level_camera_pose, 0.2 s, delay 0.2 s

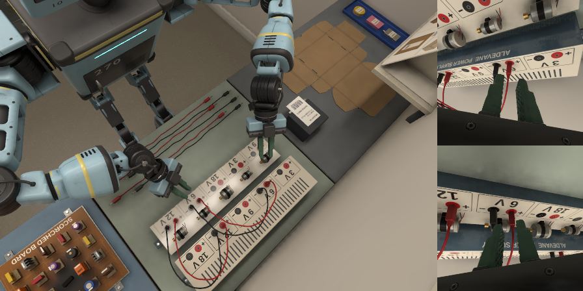R -49 838 178, 59 76 -28, 33 9 94, 19. L 204 754 288, 14 76 -63, 99 -7 13, 19. Base. Camera 923, 7 92 38, 100 -7 0
R488709295559576472533509594019 L551688322514576437599493513019 B500500500

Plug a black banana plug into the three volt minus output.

R479705297541588476515519597019 L548683337513588455599485498019
